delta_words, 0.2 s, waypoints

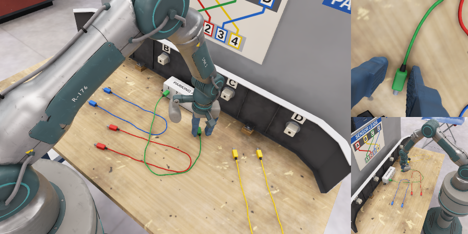R 143 758 607, 1 100 0, -100 1 -9, 33. Base. Camera 1594, 6 75 66, 100 -9 0

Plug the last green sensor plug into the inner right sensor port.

R right 3 down 2 tipaway 0 B500500500
